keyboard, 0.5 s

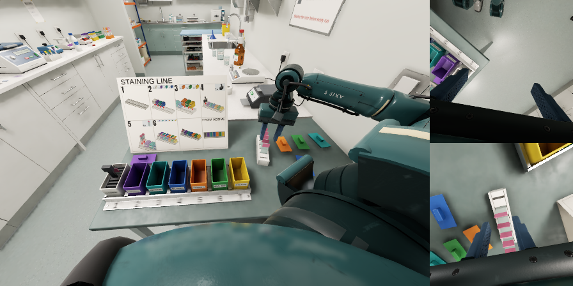R 200 355 394, -1 100 -2, -98 0 18, 38. L -371 187 47, 0 100 0, -82 0 -57, 110. Base. Head -34 45. Camera 469, 0 70 71, 100 0 0

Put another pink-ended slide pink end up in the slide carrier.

R> f29
